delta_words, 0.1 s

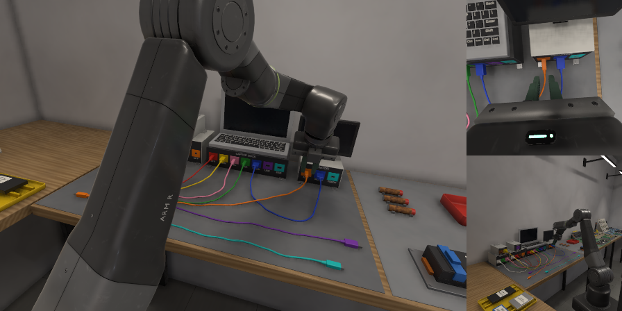R 239 315 652, 11 90 42, 97 0 -26, 18. Base. Camera 392, 2 40 92, 100 -6 0

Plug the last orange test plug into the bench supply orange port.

R left 39 up 9 near 24 ccw 6 B500500500
